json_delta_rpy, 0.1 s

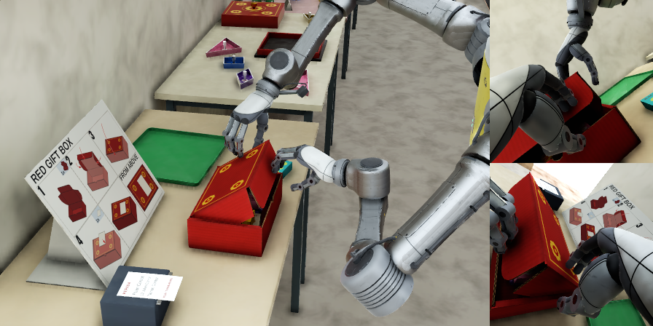R 669 -57 143, 8 11 -99, 56 81 14, 47, tips 13 19 134, 25 83 135, 7 82 135, -11 83 131. L 552 14 117, 67 -23 -70, -66 24 -71, 47, tips 13 -19 134, 25 -82 135, 6 -82 135, -11 -81 131. Base. Camera 342 1422 895, 20 -86 -46, -98 -22 0

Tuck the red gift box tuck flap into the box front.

{"right": {"position": {"x": -1.4, "y": -0.2, "z": -2.5}, "grip": 0.44}, "left": {"position": {"x": 2.2, "y": -0.8, "z": -6.0}}}
